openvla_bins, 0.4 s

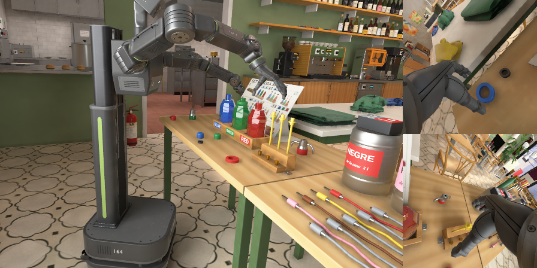R 259 -147 1033, -5 96 27, 94 14 -30, 81, tips 13 -17 100, 18 96 100, 4 97 102, -11 98 98, -23 92 83. L 305 -176 1791, -5 96 28, -97 2 -24, 77, tips 13 5 105, 20 -84 105, 5 -84 105, -9 -34 55, -18 -33 50. Base. Camera 1123, 5 -96 -28

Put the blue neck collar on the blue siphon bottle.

128 128 128 128 128 128 255 128 128 128 128 128 128 128 128 128 128 128 128 128 128 128 128 129 128 128 128 128 244 128 128 128 128 128 128 128 128 128 128 128 128 128 128 128 128 128 128
